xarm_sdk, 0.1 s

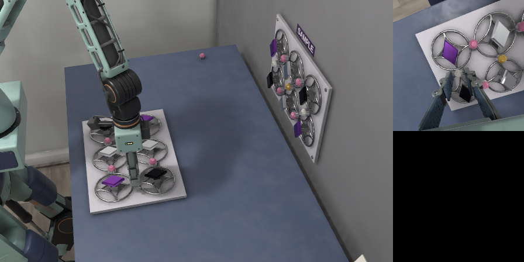R 363 -127 55, 0 1 -100, 7 100 1, 30. Base. Camera 339 -1037 1010, 15 73 -67, 98 -22 -1
arm.set_servo_cartesian([362.8, -127.1, 55.0, 179.7, 0.0, 176.1])
arm.set_gripper_position(184)
base.move(0.0, 0.0, 0.0)

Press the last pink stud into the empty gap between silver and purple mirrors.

arm.set_servo_cartesian([372.4, -109.9, 80.3, 179.8, 0.3, 177.4])
arm.set_gripper_position(221)
base.move(-0.2, -0.2, 0.0)
